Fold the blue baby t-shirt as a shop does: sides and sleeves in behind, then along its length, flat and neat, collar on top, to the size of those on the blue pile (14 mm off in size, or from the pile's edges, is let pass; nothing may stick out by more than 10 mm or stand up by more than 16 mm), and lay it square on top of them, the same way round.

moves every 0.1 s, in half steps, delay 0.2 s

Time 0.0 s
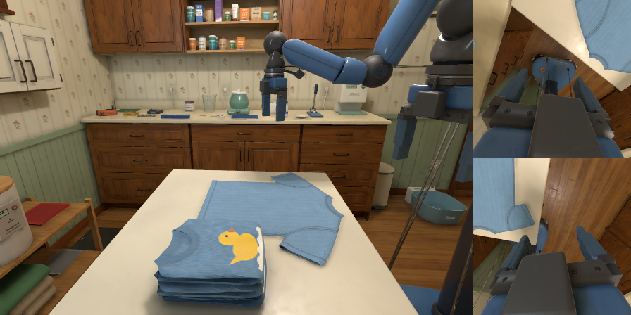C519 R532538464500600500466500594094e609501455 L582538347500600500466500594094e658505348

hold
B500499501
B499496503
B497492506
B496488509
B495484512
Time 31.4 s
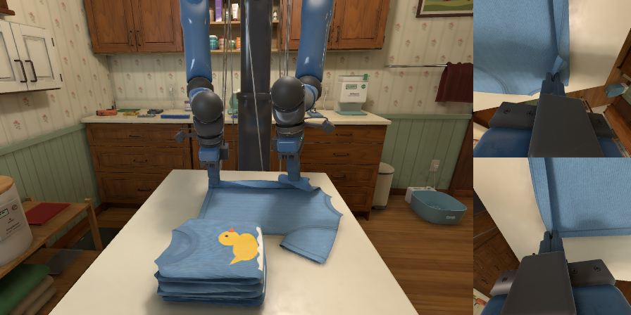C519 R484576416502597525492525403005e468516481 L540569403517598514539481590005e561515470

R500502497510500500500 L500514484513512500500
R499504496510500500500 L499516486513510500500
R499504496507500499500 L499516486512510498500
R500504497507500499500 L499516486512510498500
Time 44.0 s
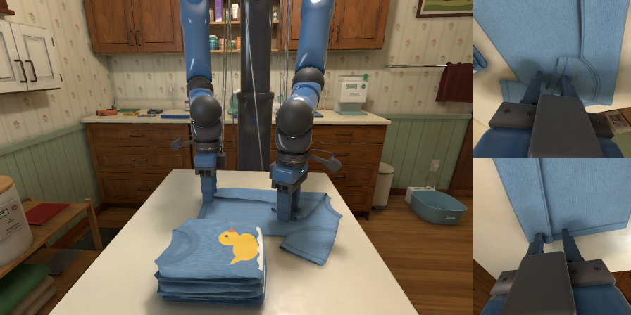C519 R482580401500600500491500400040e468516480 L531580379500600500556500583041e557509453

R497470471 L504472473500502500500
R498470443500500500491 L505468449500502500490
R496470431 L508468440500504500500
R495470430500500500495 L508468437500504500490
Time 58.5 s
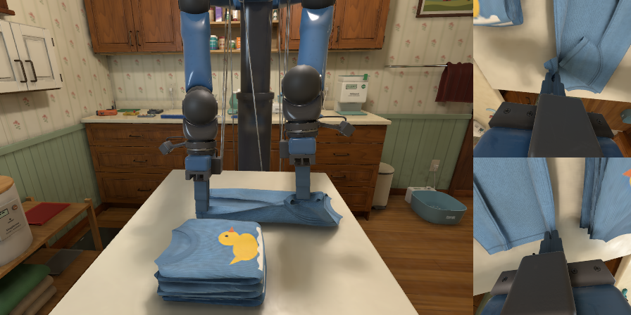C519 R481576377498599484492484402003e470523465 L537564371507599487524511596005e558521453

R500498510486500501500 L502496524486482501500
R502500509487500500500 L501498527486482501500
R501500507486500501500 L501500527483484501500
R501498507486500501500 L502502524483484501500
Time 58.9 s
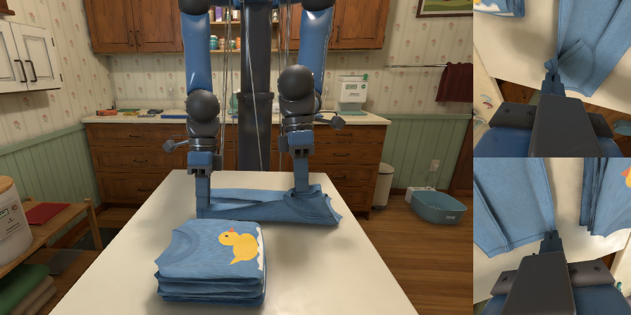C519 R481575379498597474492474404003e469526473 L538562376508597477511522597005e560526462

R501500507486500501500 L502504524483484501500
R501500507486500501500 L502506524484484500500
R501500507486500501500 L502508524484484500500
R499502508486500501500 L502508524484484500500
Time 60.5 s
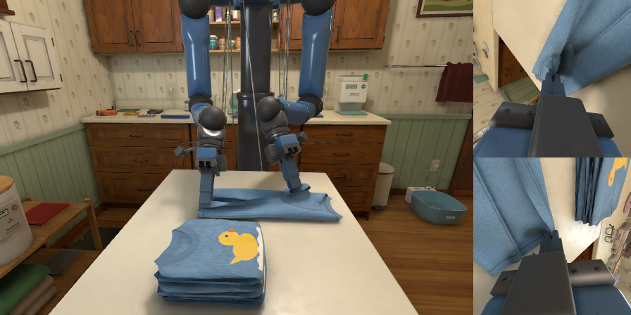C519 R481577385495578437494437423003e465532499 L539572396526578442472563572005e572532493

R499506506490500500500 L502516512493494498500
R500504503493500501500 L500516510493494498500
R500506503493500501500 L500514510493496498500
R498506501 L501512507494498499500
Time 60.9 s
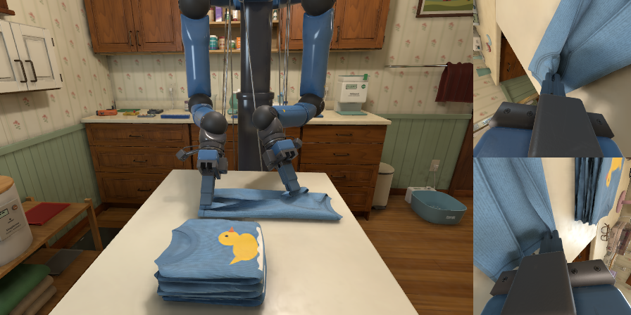C519 R482578385495573432494431428003e464532503 L539576398530573438469569566005e573532496

R500506503496500501500 L501510504
L501504504499500498500
hold
hold
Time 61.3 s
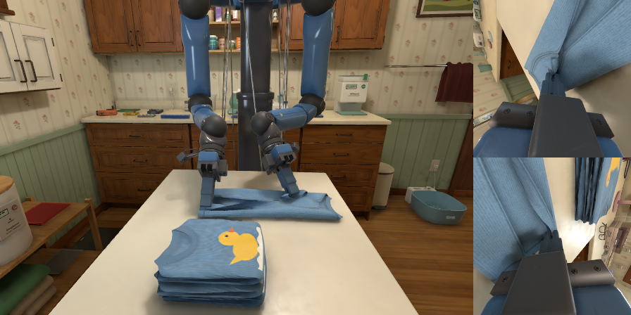C519 R482580386494570429495429430003e464532505 L539579400532570436468571562005e574532497

L500500500
R500498497 L500498497
R501496494 L500488487
R498492491 L498480478
R498490488 L499476473
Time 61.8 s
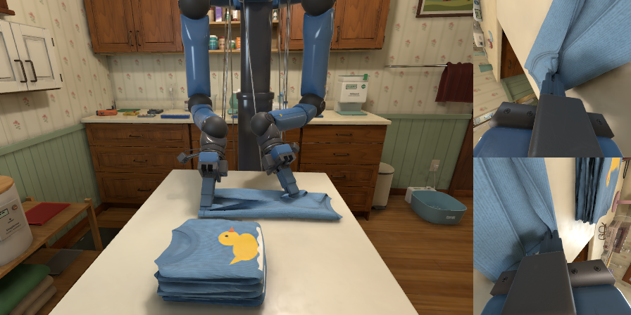C519 R482580386494570429495428430003e464532505 L540579400532570436469572562005e574532497

R498492488 L497476471
R500494490 L497480474
R501496492 L498486478
R501496492 L499488480
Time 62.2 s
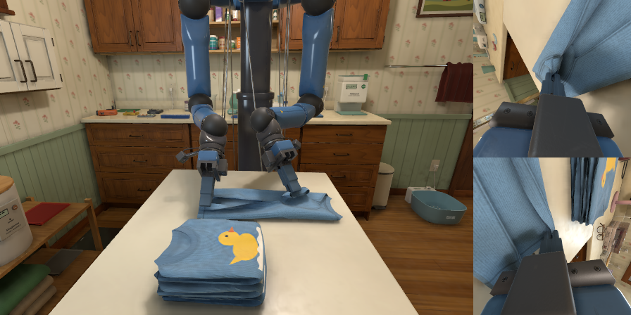C519 R481578384494570429495428430003e464532503 L539574395532570436469572562005e572532493

R498496491 L501490482
R498496491 L498488481
R499498493 L499490483
L501500494
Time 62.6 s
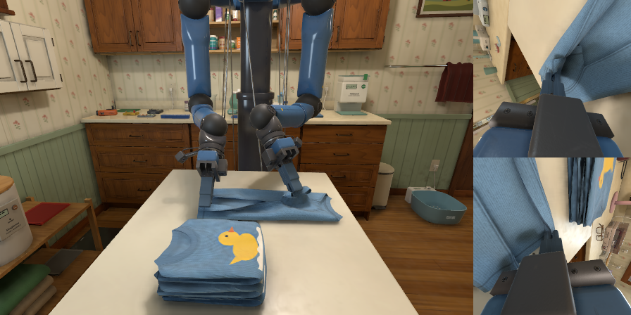C519 R481577382494570429495428430003e465532501 L539571390532570436469572562005e569532490

R500502500 L499510506
R500504503 L500514513
R501504504 L501514514
R501504504 L500514513
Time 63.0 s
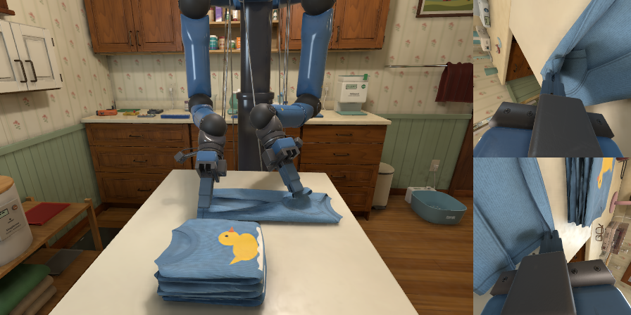C519 R481577381494570429495428430003e465532500 L539571388532570436469572562005e568532489

R501504504 L500514513
R500504503 L502514512
R500504503 L500510510
R501504504 L500508510
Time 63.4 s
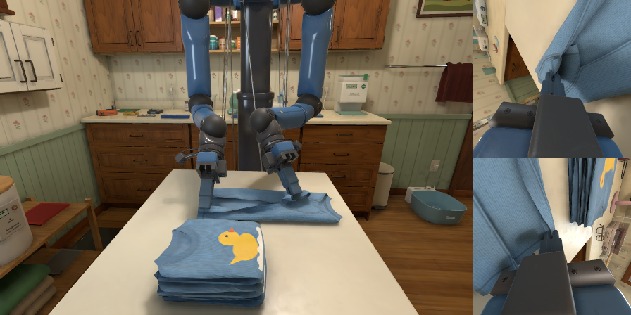C519 R481578381494570429495428431003e465532501 L539575391532570436469572562005e570532491

R501502504 L500510510
R500502503 L500510510
R500502503 L502508509
R500502503 L502504506
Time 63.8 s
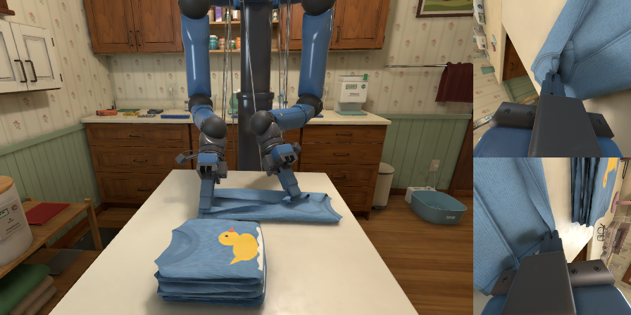C519 R481579382494570429495428430003e465532501 L539577393532569436469572562005e571532493

hold
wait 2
R500498500500500500510 L498498501500500500504
R501496502 L498498501500500500509
R500496503 L498498501
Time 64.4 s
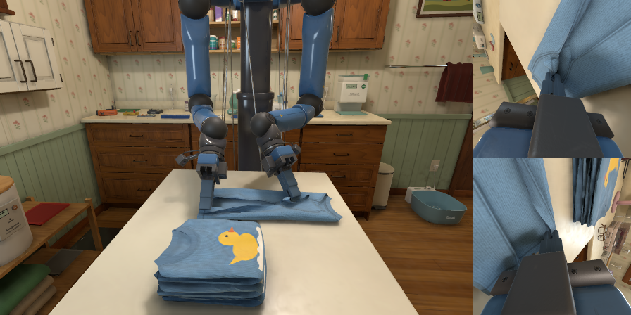C519 R481580383494570429495428430003e464532502 L539578395532570436469572562005e572532493

R500498503502500499514 L500498503501498502512
R500500503512502498500 L500498503511498507500
R500500503524502498504 L500500503522500511504
R500500503530500499500 L498500501526500513500
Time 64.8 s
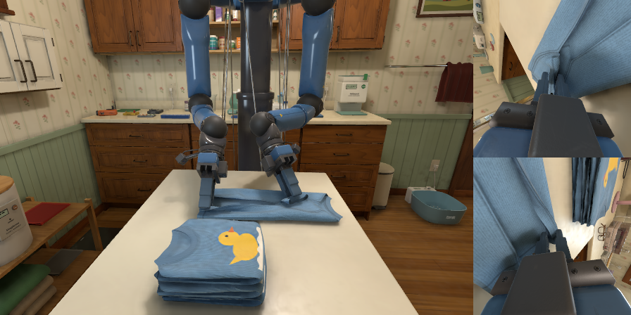C519 R481579383494570429494429430017e464532502 L539578395532570436468571562018e572532493

R501500502530498499505 L497500503527500514504
R501500502532500498500 L498500504527502514500
R500500503529500497500 L498500504526502513500
R500500503517500499500 L500500503515500509500
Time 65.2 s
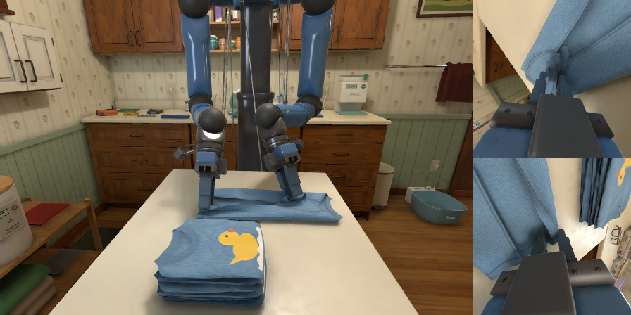C519 R481579384495583445493444417026e466531494 L539578396525583450462556574026e569532490

hold
hold
hold
hold
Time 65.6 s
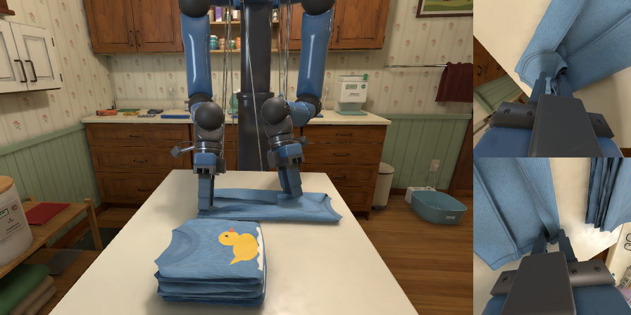C519 R481579384496590457493457410026e467530488 L538578396519590461460544580026e568532488

hold
hold
hold
hold
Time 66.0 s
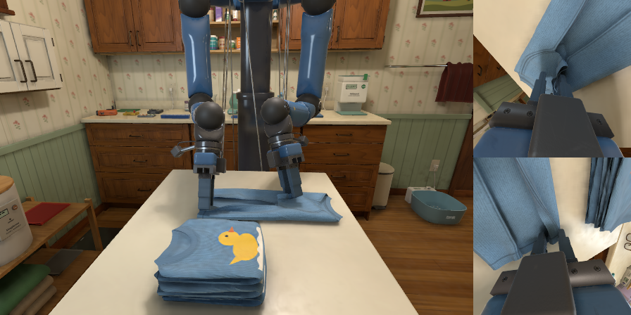C519 R481579384496590457493456410026e467530488 L538578396519590460460544580026e568532488

hold
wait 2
R500500503507500499500 L498500504507500502503
R501500507514500499500 L496498508511500504500
R501500507519500498500 L496498508512500506500
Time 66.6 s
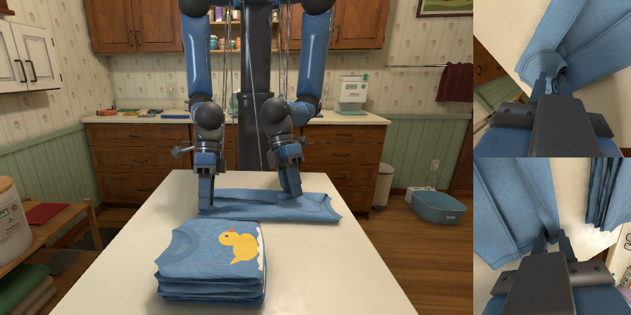C519 R481579384496590457492457410026e467530488 L538578396519590461460543580026e568532488

R499502508520500499500 L496500508513500507500
R499500508518500501500 L496500508512500506500
R499500508517500499500 L495498509511500507503
R501498507517500499500 L495498509511500507500
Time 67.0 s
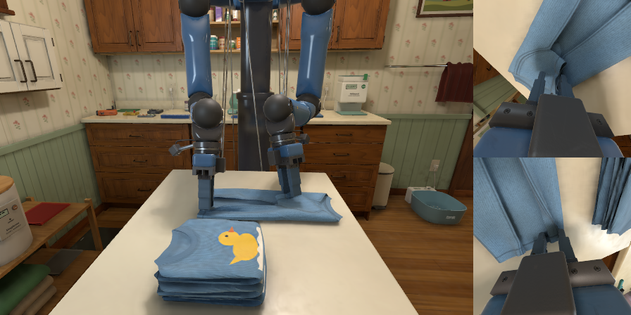C519 R482580386497595470492470405026e468529482 L538578398515594470458534584029e567531486

R500500510517500499500 L496498508512500506500
R500500510516500497500 L496498508512500506500
R500500510514500499497 L498498507509498505500
R500498510513500500500 L498496507508500504500
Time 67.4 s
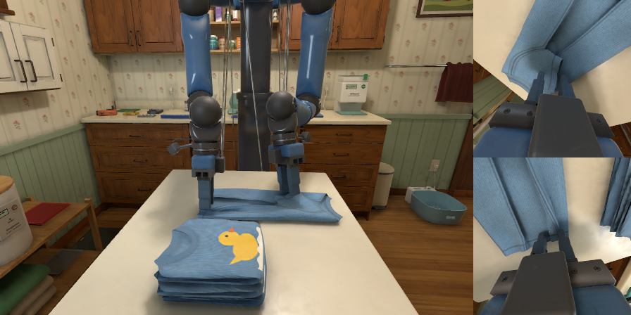C519 R482580388499599483492483402026e469528477 L537577400511597479457524587032e566531484

R500500510510500500500 L498496507508500504503
R500500510510500500500 L499496508508500504500
R500498510512500498500 L499496508508500504504
R502498512512500498500 L498496507507500505500
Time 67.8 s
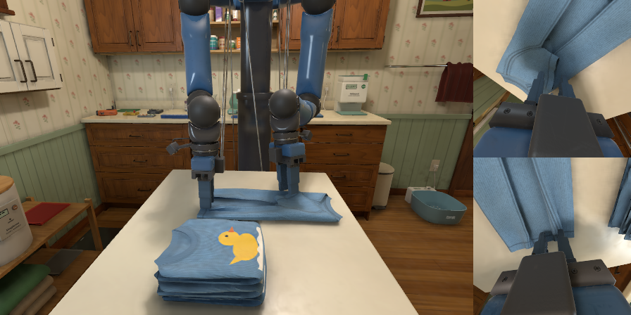C519 R482580390499600492492492401023e469527474 L536577402508599485456517588032e566531482

R502500512513500500500 L498496507507500505500
R500500510513500500500 L498496507508500504500
R500500510512500498497 L498496507508500504500
R502500512512500498500 L499496506508500504500
